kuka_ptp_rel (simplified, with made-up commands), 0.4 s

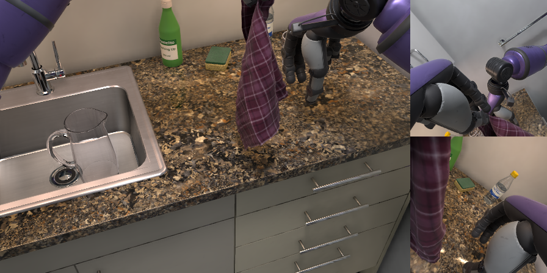R joints 51 19 -40 91 22 -89 37, 899 -195 108, -1 0 -100, 100 1 -1, 65, tips 26 36 218, 42 127 219, 11 127 219, -17 71 115, -38 69 105. L joints 69 19 -41 88 85 -70 -21, 806 -26 411, 10 -39 -91, -24 88 -40, 0, tips 26 -69 218, 42 -90 219, 11 -90 219, -18 -75 98, -39 -73 89. Torso joints 588. Camera 113 202 713, 73 -13 -67, -21 -98 -4

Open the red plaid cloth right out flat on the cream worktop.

R: GRIP(64.4)
L: PTP_REL {A1 -0.03, A2 0.05, A3 0.03, A4 0.03, A5 0.04, A6 0.00, A7 -0.03}
